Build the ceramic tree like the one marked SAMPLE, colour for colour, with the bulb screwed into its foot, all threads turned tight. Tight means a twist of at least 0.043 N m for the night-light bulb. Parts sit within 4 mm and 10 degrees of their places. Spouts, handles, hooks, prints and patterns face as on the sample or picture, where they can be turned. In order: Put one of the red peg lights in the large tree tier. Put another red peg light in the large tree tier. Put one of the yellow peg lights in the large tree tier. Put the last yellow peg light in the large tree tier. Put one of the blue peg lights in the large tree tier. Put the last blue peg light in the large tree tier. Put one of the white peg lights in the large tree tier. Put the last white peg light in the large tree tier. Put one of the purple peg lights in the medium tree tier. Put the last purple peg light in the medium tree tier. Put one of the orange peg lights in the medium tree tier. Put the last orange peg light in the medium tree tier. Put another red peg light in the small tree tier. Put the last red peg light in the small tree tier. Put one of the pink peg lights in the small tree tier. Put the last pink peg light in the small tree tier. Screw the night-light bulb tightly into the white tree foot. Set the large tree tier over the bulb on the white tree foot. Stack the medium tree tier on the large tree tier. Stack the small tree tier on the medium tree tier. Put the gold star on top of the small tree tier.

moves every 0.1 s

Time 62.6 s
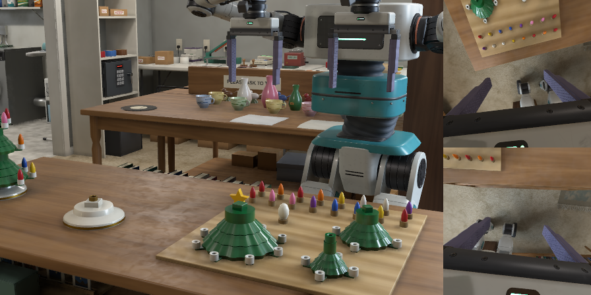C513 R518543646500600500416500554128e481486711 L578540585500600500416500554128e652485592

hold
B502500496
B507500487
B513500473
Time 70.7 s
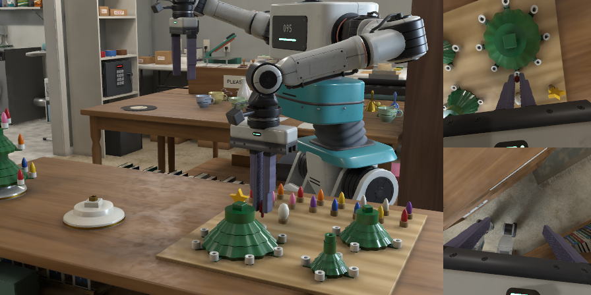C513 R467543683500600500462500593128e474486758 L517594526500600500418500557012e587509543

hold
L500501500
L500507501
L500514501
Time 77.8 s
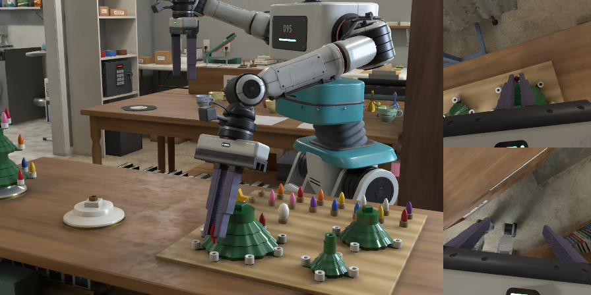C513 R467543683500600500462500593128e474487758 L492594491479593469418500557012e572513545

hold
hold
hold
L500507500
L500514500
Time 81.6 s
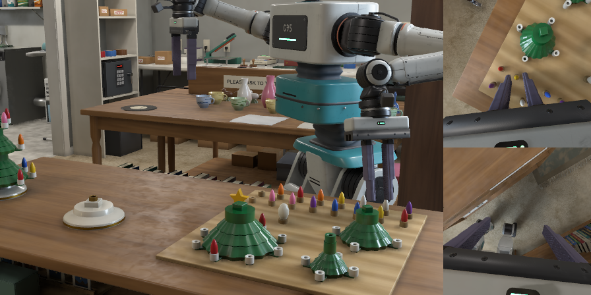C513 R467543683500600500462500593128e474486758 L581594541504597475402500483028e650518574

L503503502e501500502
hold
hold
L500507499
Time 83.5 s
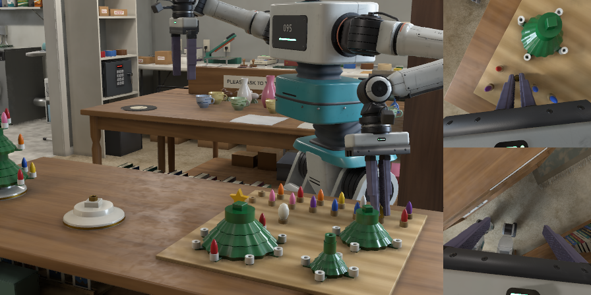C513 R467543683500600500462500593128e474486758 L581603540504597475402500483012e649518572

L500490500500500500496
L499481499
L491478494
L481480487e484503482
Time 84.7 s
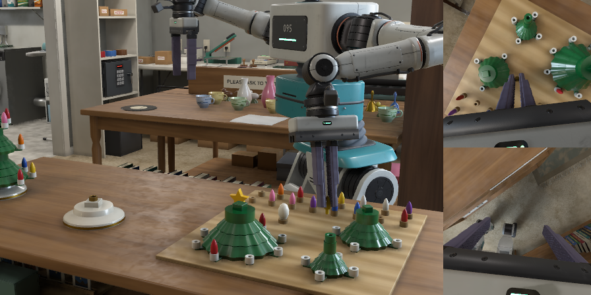C513 R467543683500600500462500593128e474486758 L545589515505597475402500482012e615512547

L458500469
L458500469
L458501469e448493494
L458503469e447494498
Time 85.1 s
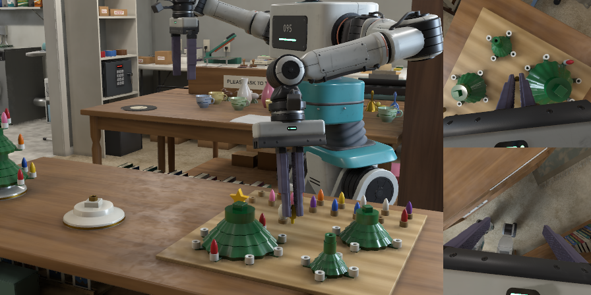C513 R467543683500600500462500593128e474486758 L527589501505597475402500482012e593508543

L458505468
L461508470
L470510477
L481511485
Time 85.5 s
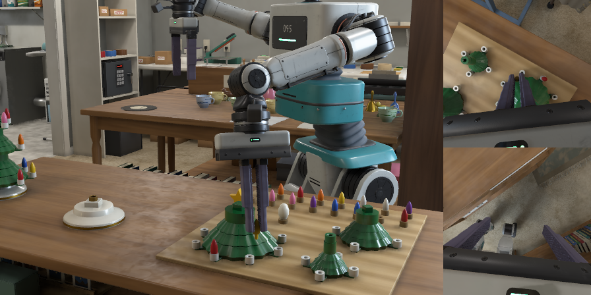C513 R467543683500600500462500593128e474487758 L510592489505597475402500482012e569510546

L492507492
hold
hold
L501500499
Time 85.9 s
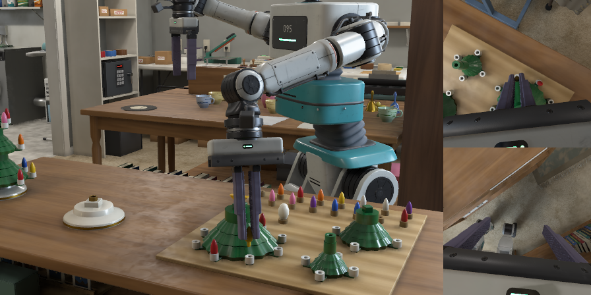C513 R467543683500600500462500593128e474487758 L508594488504596474402500483012e565512547

hold
hold
L501506501
L501511501
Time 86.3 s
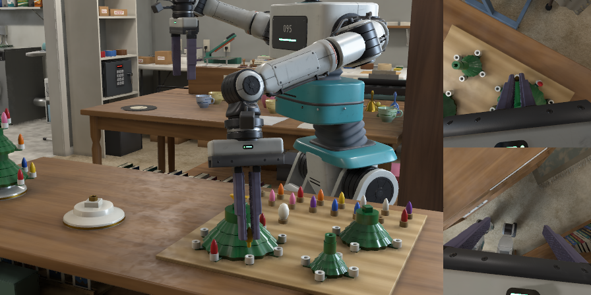C513 R467543683500600500462500593128e474487758 L508595487504596474402500483012e565512547

L501514500
L500513499
L499511500
L500509501
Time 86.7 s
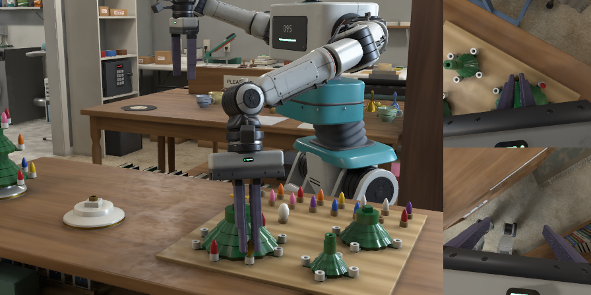C513 R467543683500600500462500593128e474487758 L508601487504597474402500483012e564515547

L500505500
hold
hold
L500501500500500500516
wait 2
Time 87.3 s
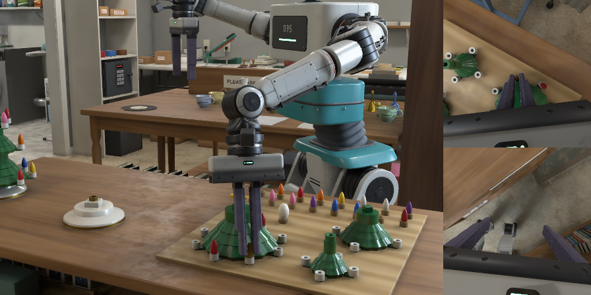C513 R467543683500600500462500593128e474487758 L508602487504596474402500483012e564515547

hold
hold
hold
L500498500
L500489500
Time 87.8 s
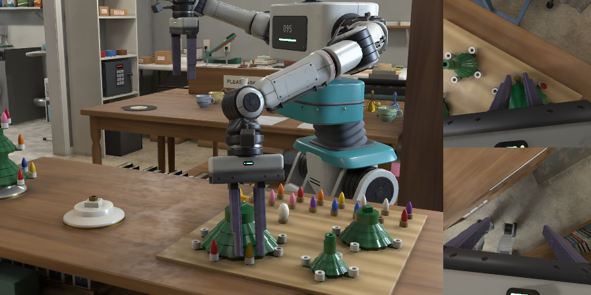C513 R467543683500600500462500593128e474487758 L508602487504596474402500483028e564515547

L502478501
L510470508501500500500
L520468516503500500500
L530476526504500500500
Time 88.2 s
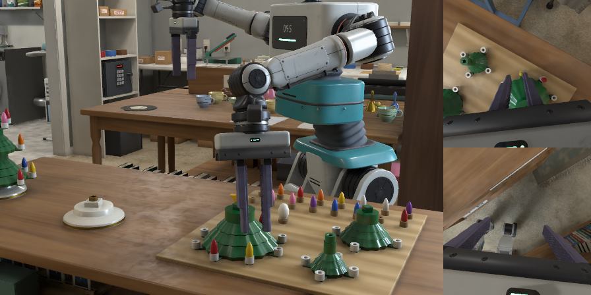C513 R467543683500600500462500593128e474487758 L512590491504597476402500483028e573509545

L537486534504500500500
L540494539504500501500
L539498540505500501500
L538500542506499500500
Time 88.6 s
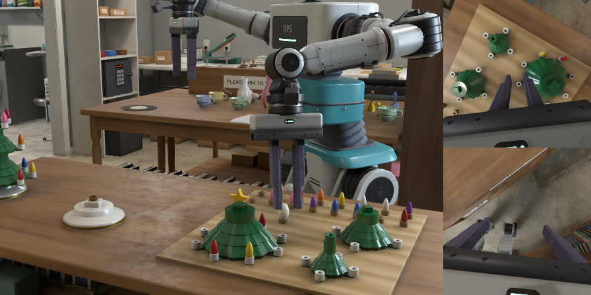C513 R467543683500600500462500593128e474487758 L529586507502598481401499483028e598508543

L536502543506500500500
L535504544505500500500
L534506545505500500500
L532507546506500500500
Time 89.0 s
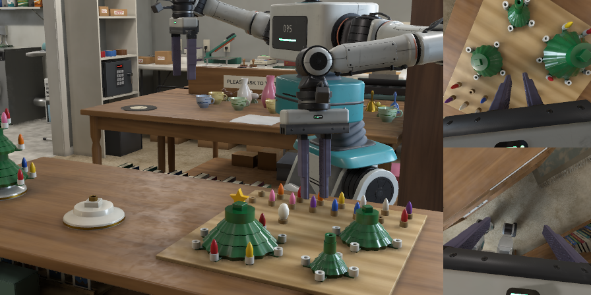C513 R467543683500600500462500593128e474487758 L544587526502599487401499483028e616512548

L530507547506500500500e534511517
L529508549505500500500
L527509550505500501500
L526510549506500500500
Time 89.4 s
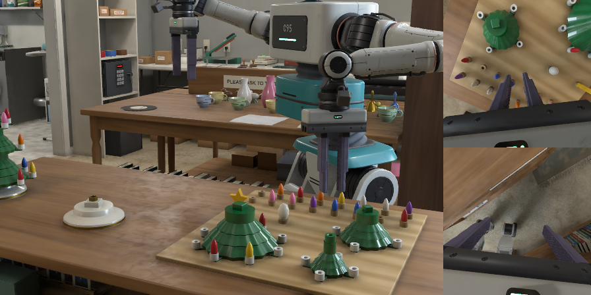C513 R467543683500600500462500593128e474486758 L557590546500600493401499483028e631516556

L523510547505500500500
L518510539504500500500
L512508528503500500500e512504510
L506505514
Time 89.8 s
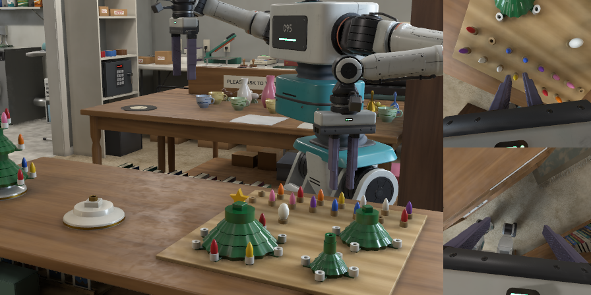C513 R467543684500600500462500593128e474486758 L565594563500600499401499483028e639518562

hold
hold
L500500500501500500500
hold
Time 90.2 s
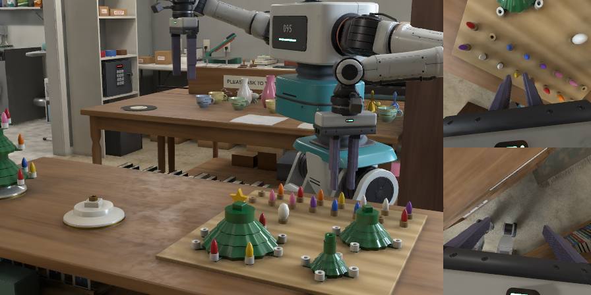C513 R467543683500600500462500593128e474487758 L565595564500600500401500483028e640518562

hold
L500507500
L500515500
L501518500
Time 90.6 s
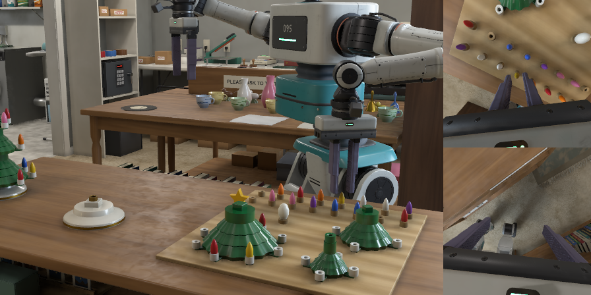C513 R467543683500600500462500593128e474487758 L565598564500600500401500483028e639518562

L501516500
L500511500
L499505500
hold
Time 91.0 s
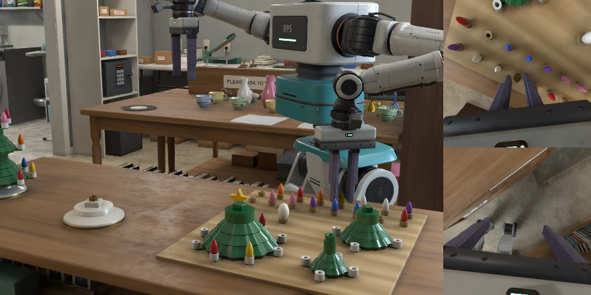C513 R467543683500600500462500593128e474487758 L565603564500600500401500483028e638517561

L500500500
L500500500500500500481
hold
hold
hold
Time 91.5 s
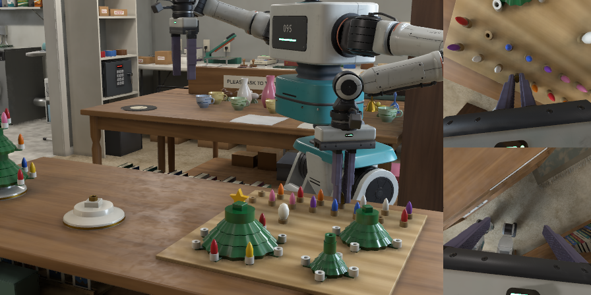C513 R467543683500600500462500593128e474487758 L565603564500600500401500483012e638517561

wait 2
L500499500500500500496
L500491500
L499482500
L492476496e496505498
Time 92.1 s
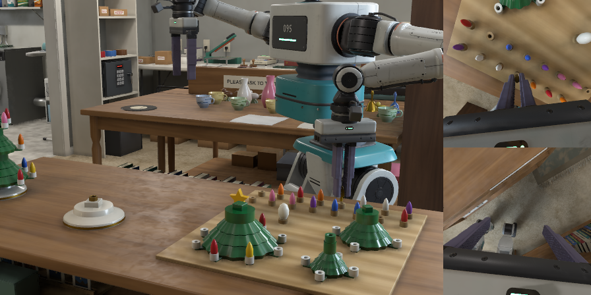C513 R467543683500600500462500593128e474487758 L565598564500600500401500483012e639517561

L482475490
L470480483
L461486479
L456491476
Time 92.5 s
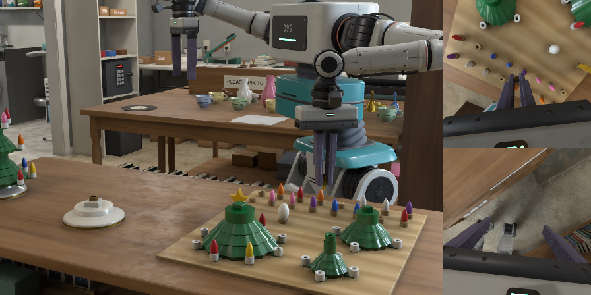C513 R467543683500600500462500593128e474486758 L551590557500600500401500483012e627515553

L456494476
L457496476
L456497476
L456499476
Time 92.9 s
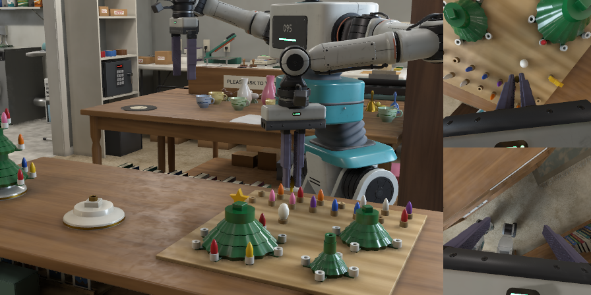C513 R467543683500600500462500593128e474486758 L531588546501600501401501483012e608510545

L456501476e454488493
L456502476
L456503475
L457507476
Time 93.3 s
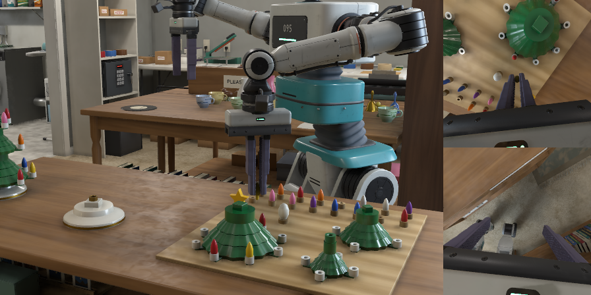C513 R467543683500600500462500593128e474486758 L512589536500600501401501483012e587506543

L460510477
L471513483
L483514490
L493509495
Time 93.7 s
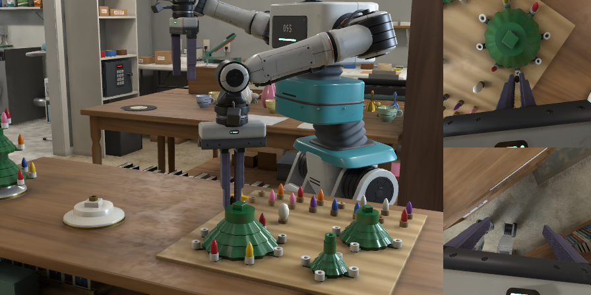C513 R467543683500600500462500593128e474486758 L501595530500600500401500483012e572507545

hold
hold
hold
L500500500
L500501500
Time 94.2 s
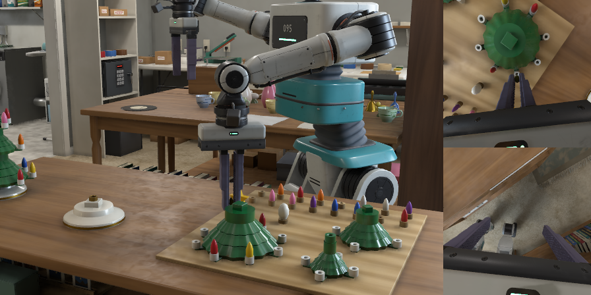C513 R467543683500600500462500593128e474486758 L501595529500600500401500483012e572508545

L500507501
L501514501
L501516500
L500513500
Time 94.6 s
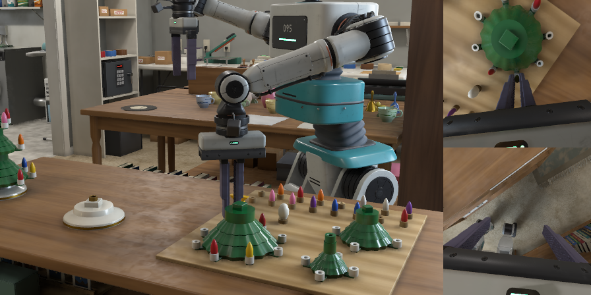C513 R467543683500600500462500593128e474486758 L501600529500600500401500483012e571510545

L500509500
L500505500500500500516
hold
hold
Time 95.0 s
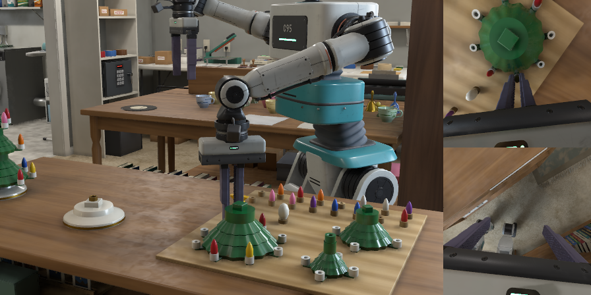C513 R467543683500600500462500593128e474486758 L501602529500600500401500483012e570511545

hold
hold
hold
L500499500
L500491500
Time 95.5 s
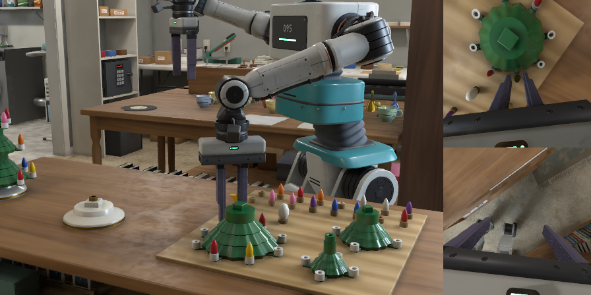C513 R467543683500600500462500593128e474486758 L501602530500600500401500483028e570511545

L501482500
L508474503
L517472507500499500500e522487496
L530478512500498500500e536488496
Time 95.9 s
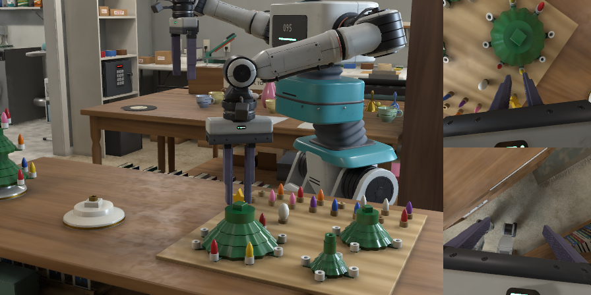C513 R467543683500600500462500593128e474486758 L506591532499600500402499482028e577507544

L541488515500498500500
L546496517500498499500
L546499518501498499500
L546502518501498499500
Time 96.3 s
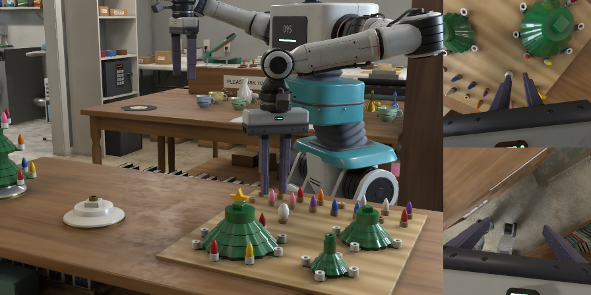C513 R467543683500600500462500593128e474487758 L526589539499600500402499479028e597507543

L546503518
L546505518500498500500
L546507518
L545508518501498499500
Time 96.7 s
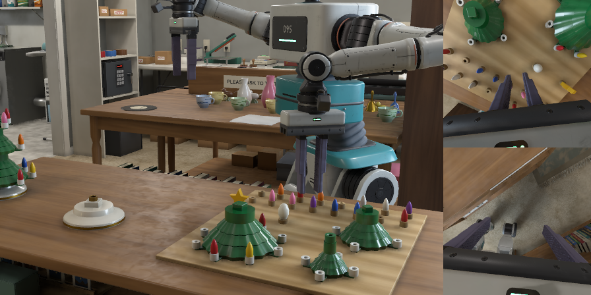C513 R467543683500600500462500593128e474487758 L546591547499600499403499477028e618513549

L542509517501498499500
L534508513501498499500
L523507509
L511504504
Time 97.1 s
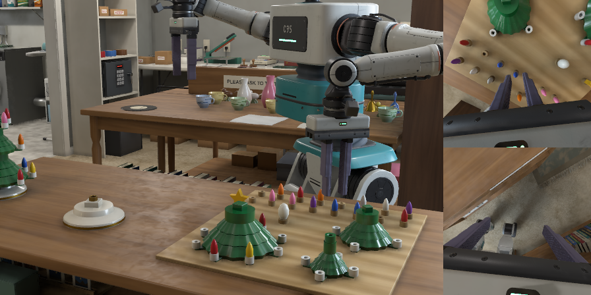C513 R467543683500600500462500593128e474487758 L559594552500600500403500474028e633516557

L503502501
hold
hold
L500507500
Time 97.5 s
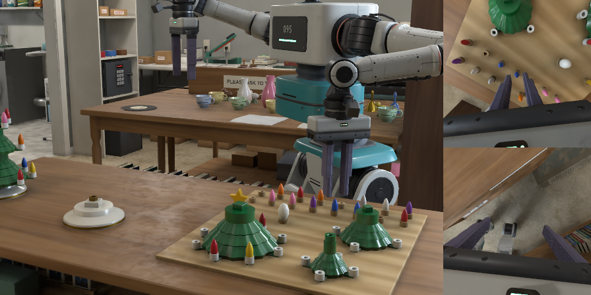C513 R467543683500600500462500593128e474487758 L559595552500600500403500474028e633516557

L500514501
L500518501
L500516500
L500511500
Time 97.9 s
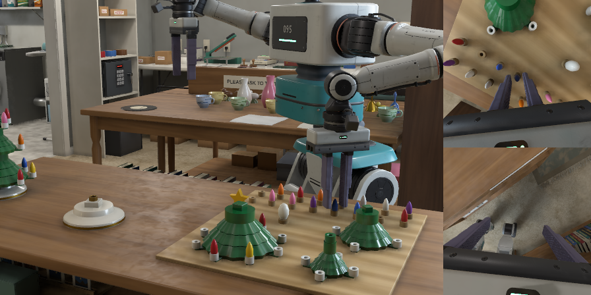C513 R467543683500600500462500593128e474487758 L559602552500600500403500474028e632516556

L499505500e499503500
L500502500
hold
hold
L500500500500500500481
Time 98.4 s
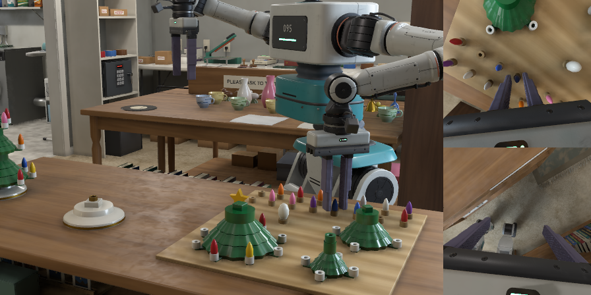C513 R467543683500600500462500593128e474486758 L559603552500600500403500474028e631516556

hold
hold
hold
hold
hold
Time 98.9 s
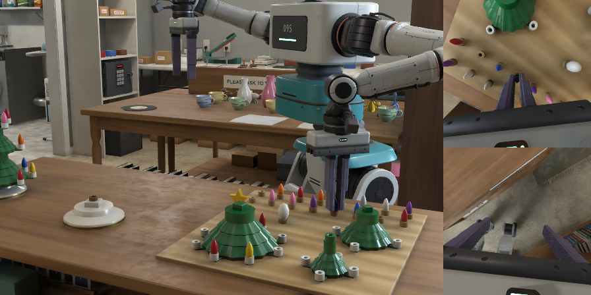C513 R467543683500600500462500593128e474486758 L559603552500600500403500474012e631516556

L500498500
L500489500500500500496
L498480499500499500500
L489477495500497500500
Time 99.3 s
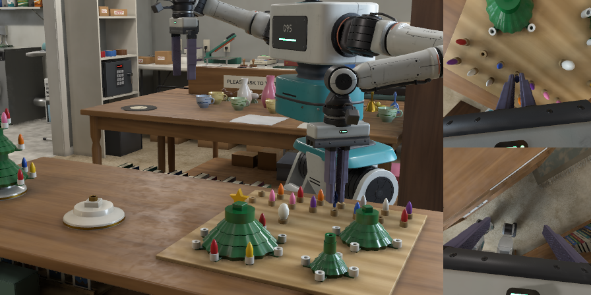C513 R467543683500600500462500593128e474486758 L558597552500600500404500473012e632516556

L477478491500494500500
L465482485500490500500
L456487481500488500500
L452491479500487500500
